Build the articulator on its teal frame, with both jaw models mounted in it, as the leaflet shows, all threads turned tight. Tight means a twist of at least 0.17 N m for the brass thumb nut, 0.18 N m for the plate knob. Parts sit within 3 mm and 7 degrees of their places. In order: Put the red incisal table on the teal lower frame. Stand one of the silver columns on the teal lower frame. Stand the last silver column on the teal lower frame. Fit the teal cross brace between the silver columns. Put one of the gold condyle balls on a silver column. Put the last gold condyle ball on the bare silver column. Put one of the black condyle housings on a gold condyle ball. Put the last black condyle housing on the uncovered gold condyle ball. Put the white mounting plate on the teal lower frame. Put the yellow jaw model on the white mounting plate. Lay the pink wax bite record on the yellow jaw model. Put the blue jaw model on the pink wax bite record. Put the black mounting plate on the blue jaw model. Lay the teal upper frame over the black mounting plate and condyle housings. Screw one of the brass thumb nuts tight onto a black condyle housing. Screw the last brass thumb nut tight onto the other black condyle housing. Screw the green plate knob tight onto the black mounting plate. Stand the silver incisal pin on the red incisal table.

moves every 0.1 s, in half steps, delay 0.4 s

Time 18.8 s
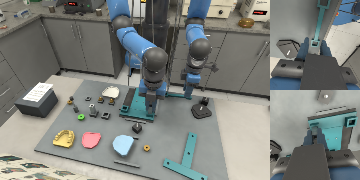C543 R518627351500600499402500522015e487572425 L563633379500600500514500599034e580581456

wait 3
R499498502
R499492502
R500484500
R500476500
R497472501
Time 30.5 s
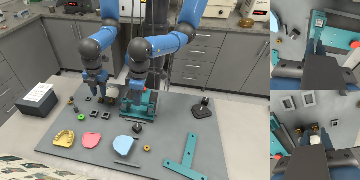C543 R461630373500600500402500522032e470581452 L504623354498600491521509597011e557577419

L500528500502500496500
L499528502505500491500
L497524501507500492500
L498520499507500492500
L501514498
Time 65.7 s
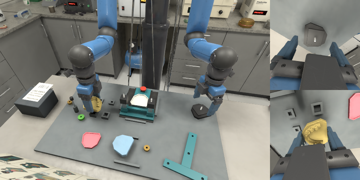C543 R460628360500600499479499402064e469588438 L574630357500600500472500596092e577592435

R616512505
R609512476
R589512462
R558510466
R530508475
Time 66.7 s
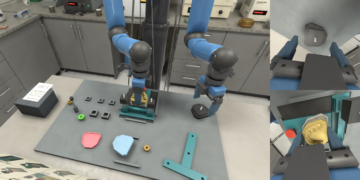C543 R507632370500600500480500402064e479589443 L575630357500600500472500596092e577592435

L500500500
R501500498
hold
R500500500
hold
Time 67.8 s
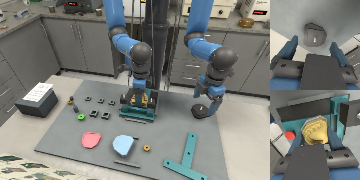C543 R508632369500600500480500402064e480589443 L574630357500600500472500596092e577592435

R499506502
hold
R499502502
hold
hold
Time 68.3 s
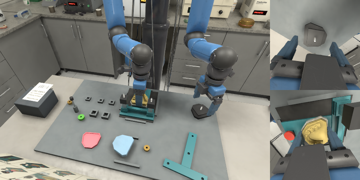C543 R508634369500600501483501402064e480589443 L574630357500600500472500596092e577592435

R499502502500500500512
hold
hold
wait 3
R500494500
R500486500
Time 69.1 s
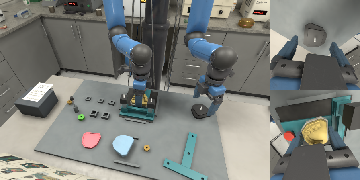C543 R508634370500600500483500402076e479589443 L574630357500600500472500596092e577592435

R501476498
R500466496
R498466487
R494474474
R492478457502498501500
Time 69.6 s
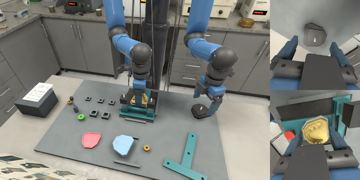C543 R508632370500600500483500402076e479589443 L574630357500600500472500596092e577592435

R491478442
R487476424500496500504
R482474408498496499500
R471476399498494499500
R451486402500494500500
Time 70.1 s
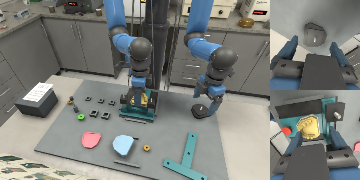C543 R506624362500600501483501401076e481587436 L574630358500600500472500596092e577592435

R431504418499494502500
R411524442497494501500
R400536458498496499500
R396538465
R397538468
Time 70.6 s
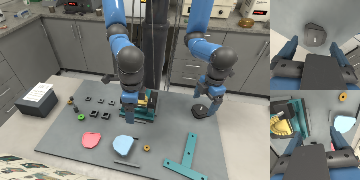C543 R497619337500600501488501401080e482577415 L575630357500600500472500596092e577592435

R404536467
R422530471
R447520480
R472512489
R490504497
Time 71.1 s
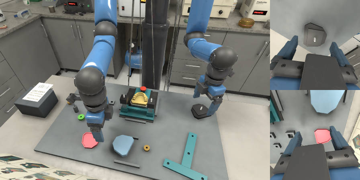C543 R470629325501600501491501400080e472571406 L574630357500600500472500596092e577592435

hold
hold
hold
hold
R500512500
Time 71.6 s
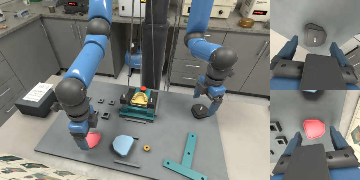C543 R460633321500600500491500400080e466566400 L574630357500600500472500596092e577592435

R500524500
R500528500
R499524502500498500478
R499516502
R500508500
hold
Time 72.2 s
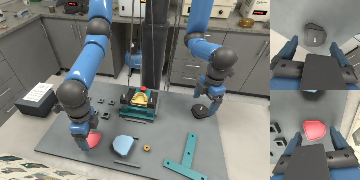C543 R460636321500600500491500400080e466566400 L574630357500600500472500596092e577592435

hold
hold
hold
R501490507498514499500
R499478518496532498500
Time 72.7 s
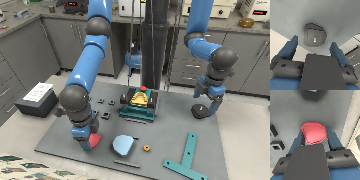C543 R460640321500600500491500400062e466565399 L574630357500600500472500596092e577592435

R497470539496554498500
R497468560496572495500
R501468581497584494500
R504466596497592494500
R512468603498594492500
R521470603500596491500
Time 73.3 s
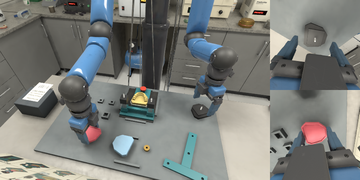C543 R459635327501600497461498408062e466572407 L574630357500600500472500596092e577592435

R530474599503598490500
R539478595503600490500
R549482584505598491500
R559486571507598492500
R570492555507598492500
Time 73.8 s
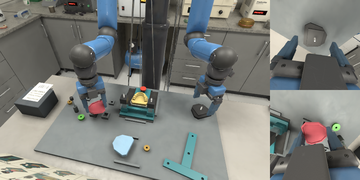C543 R463626354504600492404501472062e468587433 L574630357500600500472500596092e577592435

R579498539507594495500
R584504521509592496500
R589508504509590496500
R593510489508588498500
R590514477507588499500
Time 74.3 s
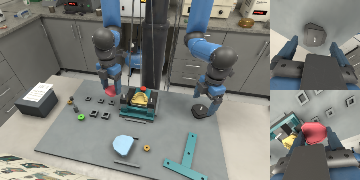C543 R479622373503600493421507561062e472591452 L574630358500600500472500596092e577592435

R581514469504582500500
R552508476503562499500
R523504488503540499500
R507502495500520500500
hold
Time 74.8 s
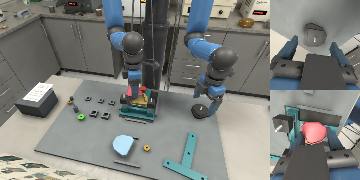C543 R503625372500600499493501600062e477590446 L574630357500600500472500596092e577592435

R499498502500500500500
hold
hold
R501502498
R498504499
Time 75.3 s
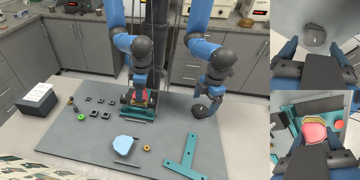C543 R508626369500600500519500598062e480589441 L574630357500600500472500596092e577592435

R498506499
R500506500
R502506501
hold
R500502500
